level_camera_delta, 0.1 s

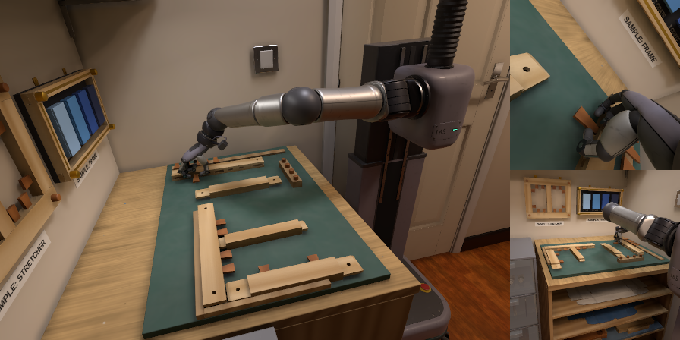R -224 425 787, -1 100 -2, -98 -2 -21, 15, tips 14 20 90, 14 59 92, 5 36 60, -9 34 54. Base. Camera 449, -4 46 88, 100 8 0

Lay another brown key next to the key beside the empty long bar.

R500498500500500500501t500500500i500500500m500500501r500500501
